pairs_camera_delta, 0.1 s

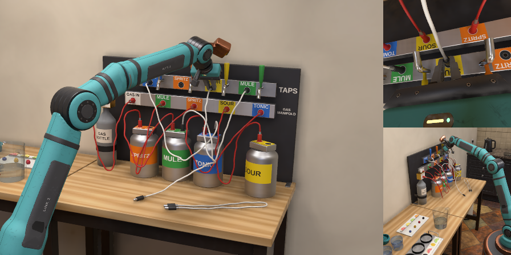R 80 -164 2027, 24 53 81, -95 -5 32, 14. Camera 1493, 3 -97 -24

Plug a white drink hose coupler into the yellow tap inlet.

position x=+3 y=+0 z=+14 rotation rx=+2.1 ry=+0.2 rz=-0.6 grip=-14
